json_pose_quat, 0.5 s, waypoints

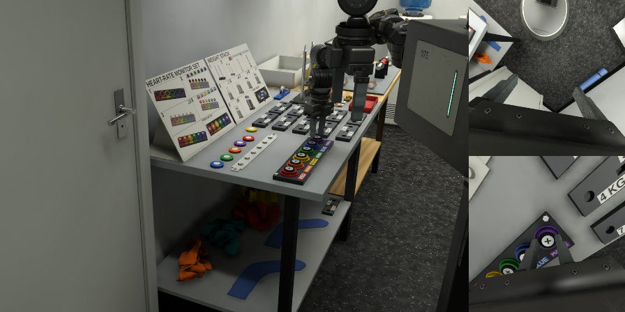R 196 -640 49, 0 0 -100, -87 -50 0, 32. L 371 109 385, 0 0 -100, 0 100 0, 110. Base. Camera 696 990 656, -11 -92 -39, -99 11 2
{"right": {"position": [0.196, -0.640, 0.049], "rotation": [0.001, 0.865, -0.501, 0.000], "gripper": 0.032}, "left": {"position": [0.371, 0.109, 0.385], "rotation": [0.000, 0.001, -1.000, 0.000], "gripper": 0.110}, "base": [0.000, 0.000, 0.000]}

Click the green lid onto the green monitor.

{"right": {"position": [0.271, -0.617, 0.077], "rotation": [0.000, 0.856, -0.518, 0.001], "gripper": 0.062}, "left": {"position": [0.371, 0.110, 0.385]}}
